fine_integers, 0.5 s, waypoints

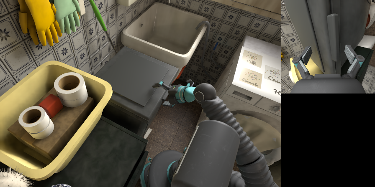R 334 138 420, 61 43 -67, -54 -40 -75, 96. Camera -107 417 1066, 57 -24 -79, -29 -95 8
33390,13780,41968,-20971,10651,-4899,9565

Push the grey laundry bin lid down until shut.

33398,13803,40650,-20972,10656,-4898,9563
